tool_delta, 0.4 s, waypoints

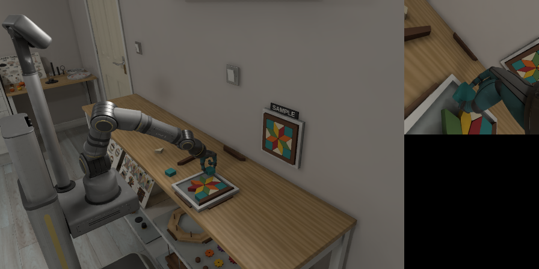R -3 710 1103, 4 100 2, 82 -4 57, 23, tips 12 14 104, 13 62 105, 6 37 55. Base. Camera 764, -2 44 90, 100 5 0

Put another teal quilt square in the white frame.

R501500501500500500486t500506499i500495499m500500500 B500501500
